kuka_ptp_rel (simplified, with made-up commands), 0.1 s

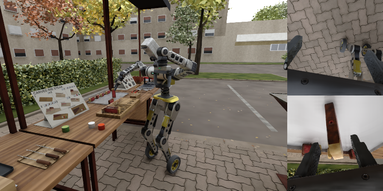R joints 67 124 -87 130 -112 44 -138, 283 -514 110, 48 -21 -85, 39 92 0, 54. L joints 120 58 -97 71 -81 113 -166, 464 419 323, 0 0 -100, 0 -100 0, 110. Torso joints 396. Base. Camera 1239 1118 518, -64 -73 -26, -75 66 -1

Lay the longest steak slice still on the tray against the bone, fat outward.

R: PTP_REL {A1 -0.14, A2 -0.54, A3 -1.28, A4 -0.41, A5 -1.51, A6 -0.96, A7 0.91}
R: GRIP(50.0)
